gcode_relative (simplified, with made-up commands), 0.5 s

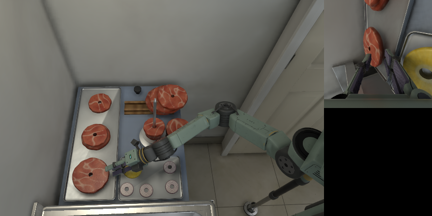R 748 427 55, 51 68 -53, -32 -42 -85, 35. Base. Camera 388 591 1089, 33 -43 -84, -75 -66 4

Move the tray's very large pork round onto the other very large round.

G91 G1 X6.0 Y7.7 Z-9.7
